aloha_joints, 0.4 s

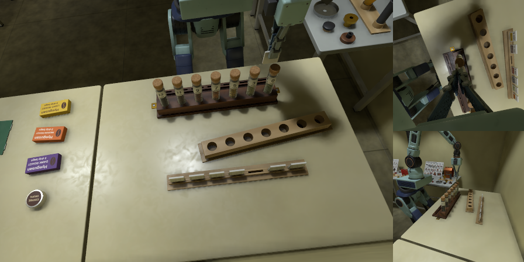R joints -1 13 24 119 -7 49 -60, 394 153 229, 1 0 -100, 100 -1 1, 4. Torso joints 343. Base. Camera 868 -79 728, -44 -3 -90, 10 99 -8
[-0.023, 0.224, 0.418, 2.080, -0.123, 0.856, -1.051, 0.03, 0.343, 0.000, 0.000, 0.000]

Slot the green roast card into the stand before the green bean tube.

[-0.119, 0.314, 0.404, 2.264, -0.210, 0.600, -0.885, 0.00, 0.343, 0.000, 0.000, 0.000]
